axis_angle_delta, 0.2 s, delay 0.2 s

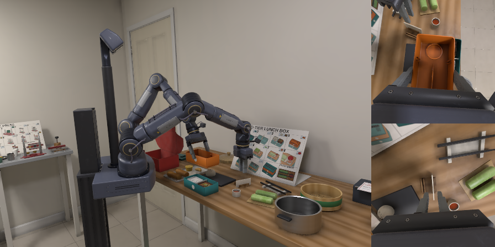R 613 -235 94, 0 0 -100, 14 -99 0, 22. L 434 -92 156, 17 -40 -90, -91 -41 1, 96. Base. Camera 51 -1419 559, 22 96 -16, 97 -23 -5

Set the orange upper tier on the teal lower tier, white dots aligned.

right position: 0.0 0.0 0.0
left position: 1.7 -3.2 -3.5; rotation: -0.16 -0.24 -0.96 2.9; gripper: 9.3
base: 0.0 0.0 0.0
